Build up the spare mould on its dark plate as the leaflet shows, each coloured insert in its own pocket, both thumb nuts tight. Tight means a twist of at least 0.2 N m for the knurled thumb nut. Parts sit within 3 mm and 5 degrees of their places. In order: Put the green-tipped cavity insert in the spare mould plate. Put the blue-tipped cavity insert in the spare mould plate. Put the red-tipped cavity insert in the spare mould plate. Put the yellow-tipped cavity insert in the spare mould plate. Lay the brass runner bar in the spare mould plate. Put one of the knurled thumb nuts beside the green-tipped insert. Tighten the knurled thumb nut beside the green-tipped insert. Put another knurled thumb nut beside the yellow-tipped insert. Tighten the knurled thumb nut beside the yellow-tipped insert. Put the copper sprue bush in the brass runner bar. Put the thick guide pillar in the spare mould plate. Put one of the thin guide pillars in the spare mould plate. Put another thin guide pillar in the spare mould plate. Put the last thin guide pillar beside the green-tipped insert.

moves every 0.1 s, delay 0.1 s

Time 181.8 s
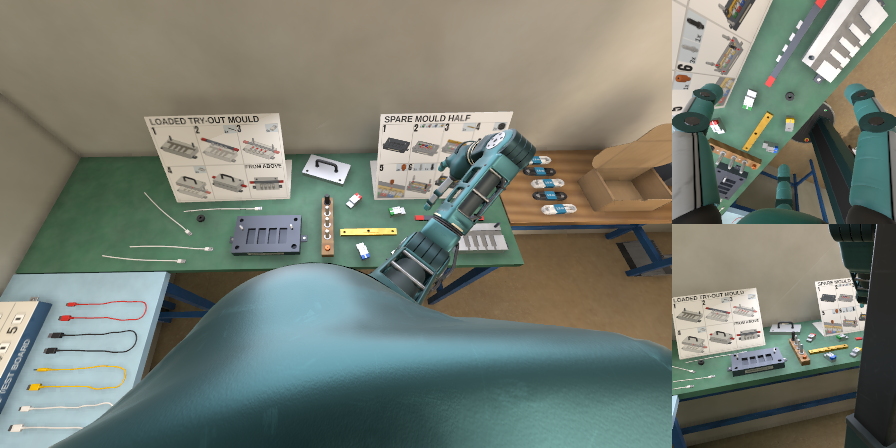C563 R581651353500600500508500400148t500416653i573542653m427542653e541619291

hold
R498500501t500506500i495497500m505497500
R495499503501500500500t500512500i490494500m510494500
R489499506502500500500t500511500i490494500m510494500
R484498509503499499500t500509500i491495500m509495500
R481498511504499499500t500506500i491495500m509495500
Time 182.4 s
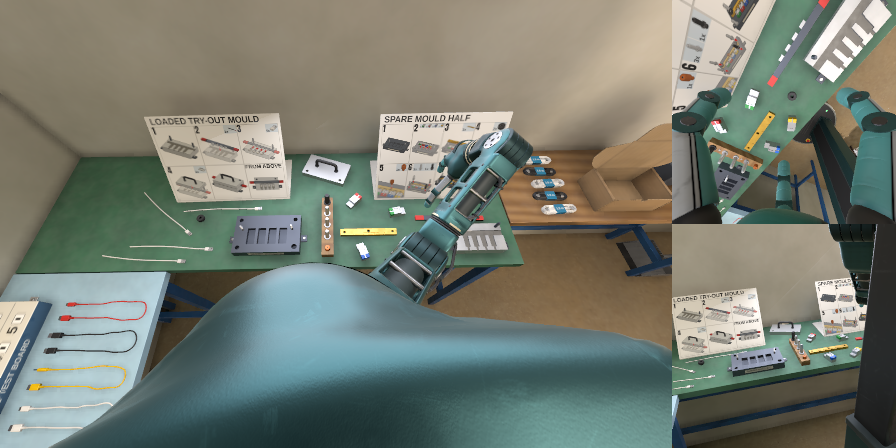C563 R578650355500600502508502400127t500428653i562536653m438536653e538620291

R480498511506499498500t500505500i491495500m509495500
R480500511507499498500t500505500i491495500m509495500
R481501511507499498500t500507500i491495500m509495500
R481502511507499498500t500508500i490494500m510494500
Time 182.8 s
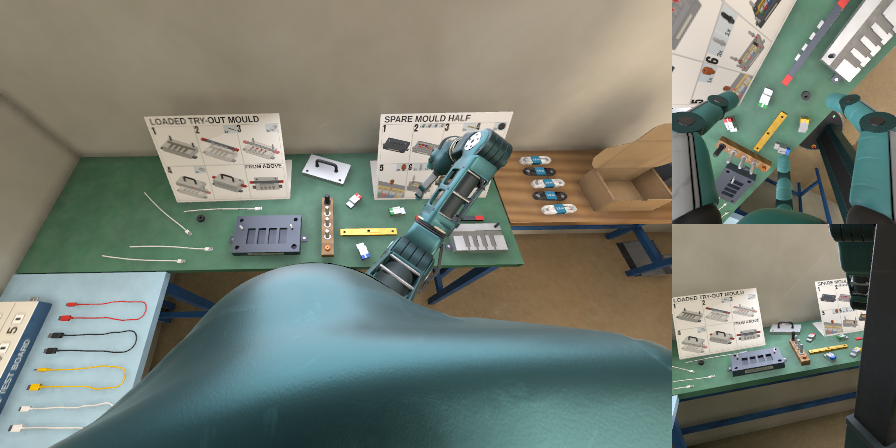C563 R570650360503599510510510401106t500435653i552530653m448530653e533625290

R481504510507499498500t500508500i490494500m510494500
R481506510507498498500t500508500i490494500m510494500
R482508510506498498500t500508500i490494500m510494500
R483510510505499499500t500508500i491495500m509495500
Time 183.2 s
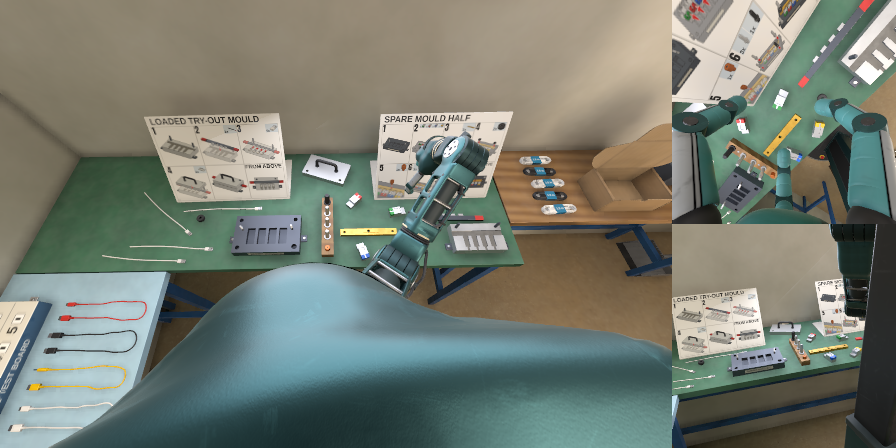C563 R562652365506598521513520403078t500447653i538522653m462522653e527629287

R484512509505499500500t500509500i495497500m505497500
R485515508504499500500t500512500i497498500m503498500
R487517508503498501500t500501499i497498499m503498499
R490519506502498502500t500508498i488493496m512493496
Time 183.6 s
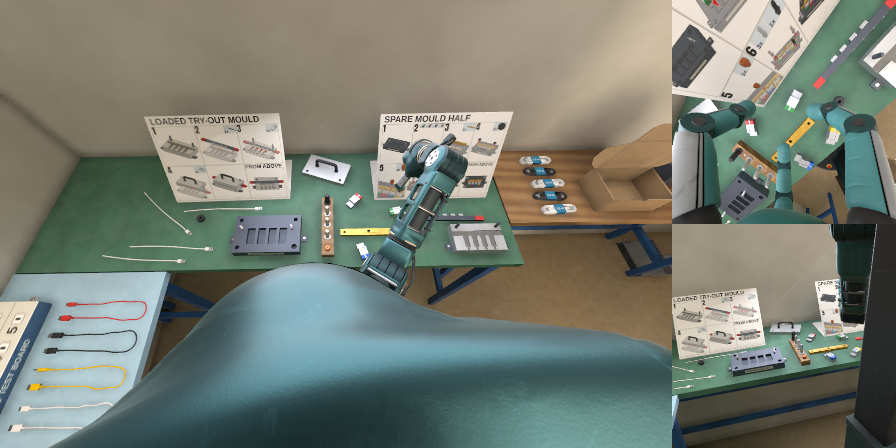C563 R556657368506596526514525404062t500458653i533519653m467519653e523632285

R492520505502498502500t500504500i500500499m500500499
R493521504501498503500t500506499i496498499m504498499
R494522503501498503500t500502501i506503502m494503502
R496521503502498503500
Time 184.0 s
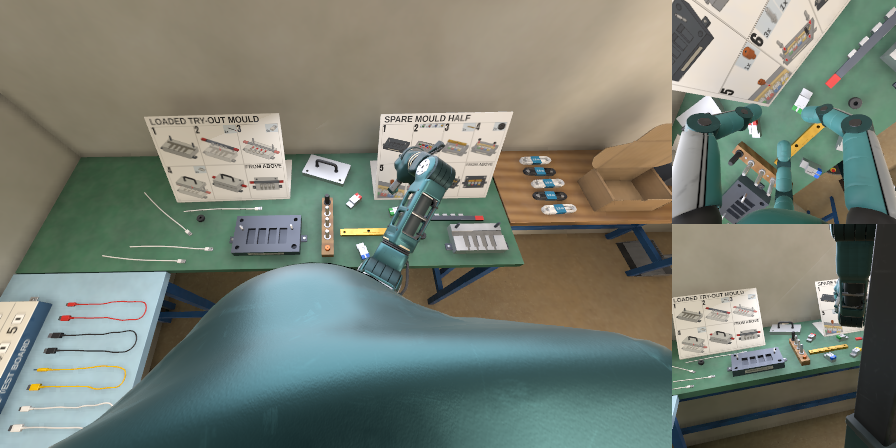C563 R553665370501596528516527405052t500462652i528516651m472516651e521634284

R497522502502499503500
R499522501502499503500
R499523500502499503500
R500523499503499503500
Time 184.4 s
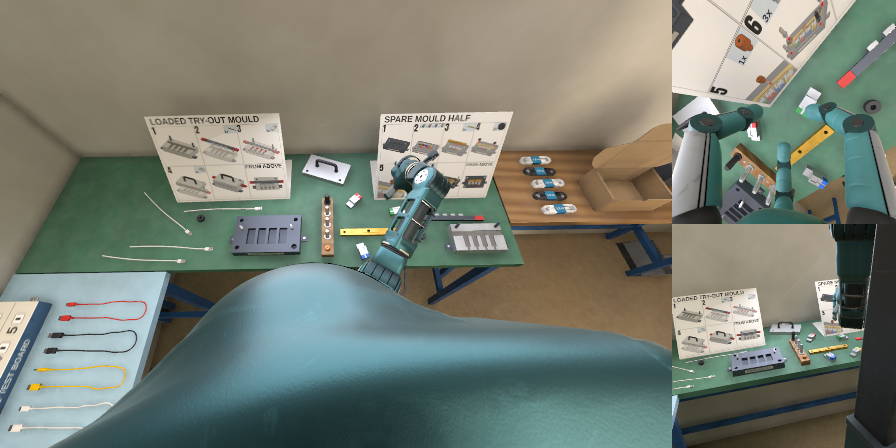C563 R551674371497595530517530406057t500463653i532519653m468519653e521634282

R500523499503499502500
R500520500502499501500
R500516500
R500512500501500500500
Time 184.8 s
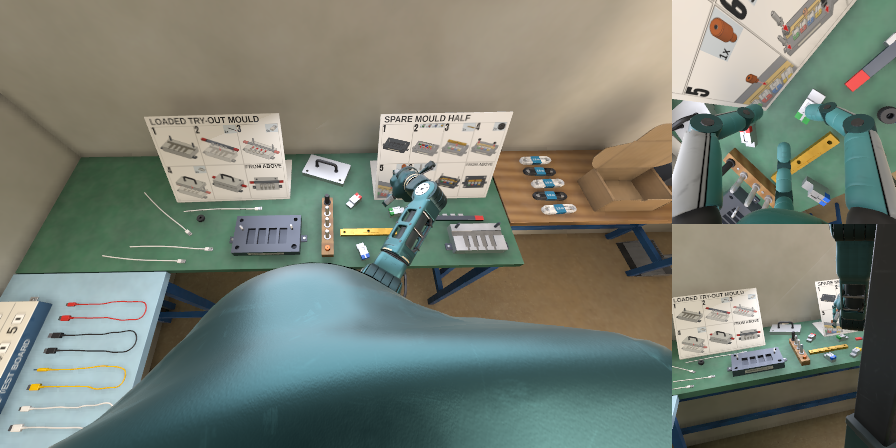C563 R551684371494594533517533407058t500463653i532519653m468519653e521635281

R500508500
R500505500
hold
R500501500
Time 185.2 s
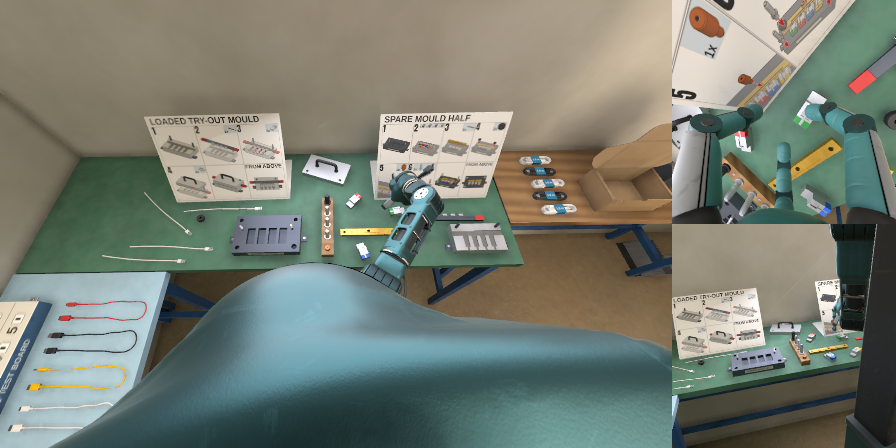C563 R551686371494594534517534408058t500463653i532519653m468519653e521635281

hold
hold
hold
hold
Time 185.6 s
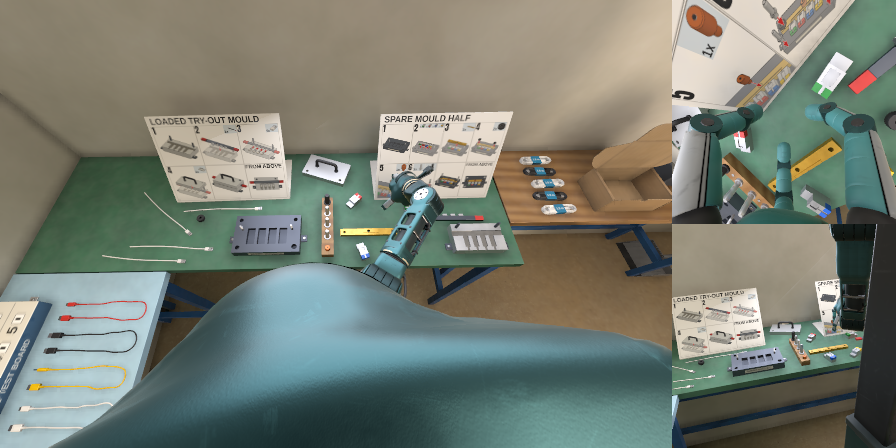C563 R551686371494594534517534408058t500463653i532519653m468519653e521635281

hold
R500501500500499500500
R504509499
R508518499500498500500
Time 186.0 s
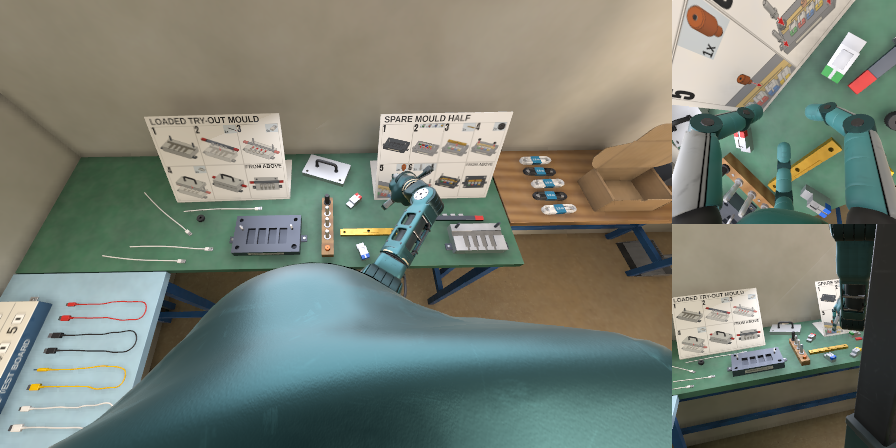C563 R552688371494594533518534408058t500463653i532519653m468519653e522635281

R509524499500498500500
R508524499500498500500
R504520499
R501514499t500503500i497498500m503498500
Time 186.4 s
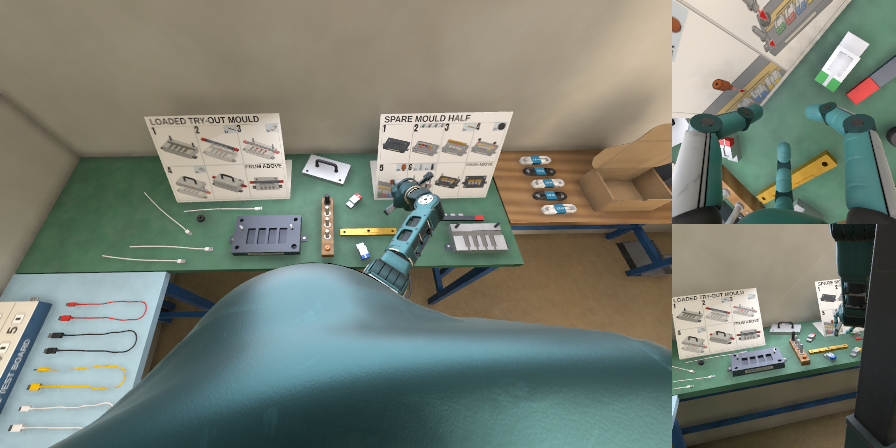C563 R555696371493594533520534408058t500463653i532519653m468519653e525632283

R500508500t500509500i492496500m508496500
R500503500t500513500i489494500m511494500
R500501500t500503499i496498499m504498499
Rt500511496i485492494m515492494
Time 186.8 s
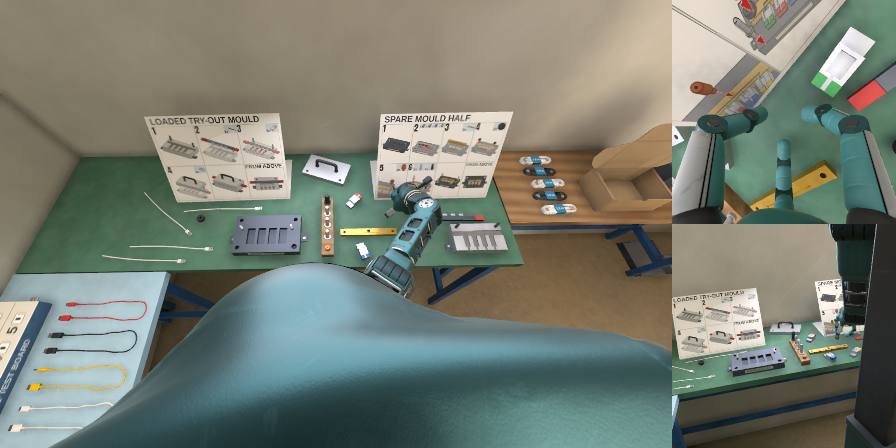C563 R555699371493594533520534408038t500473653i524514653m476514653e526632284

Rt500503500i496498500m504498500
Rt500508498i491495497m509495497
Rt500497502i504502503m496502503
Rt500504499i495497499m505497499
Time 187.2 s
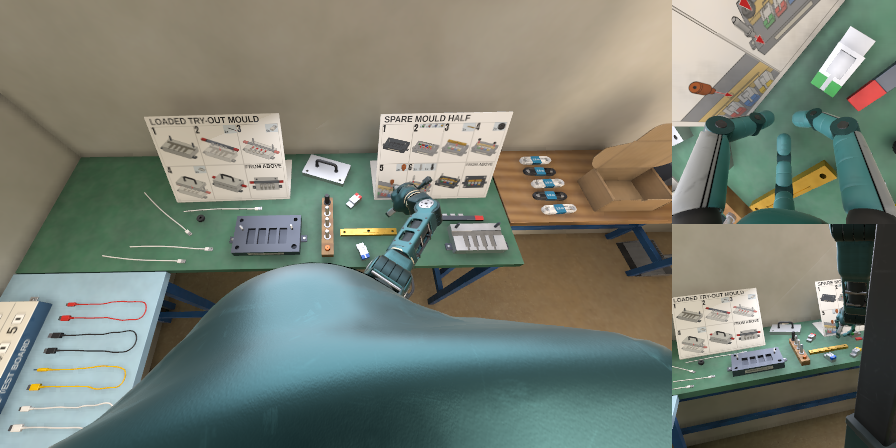C563 R555699371493594533520534408025t500478652i517510651m483510651e526632284

Rt500497501i504502502m496502502
Rt500498501
R500497500
R500494500t500499501
R499491500
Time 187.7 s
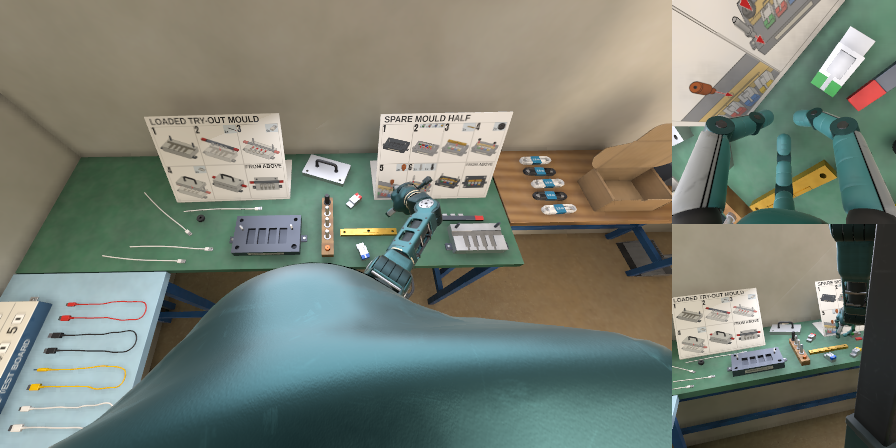C563 R555698371493594533520534408029t500476652i520511652m480511652e525632284

R499490500
R500490500
R500491500
R500493500
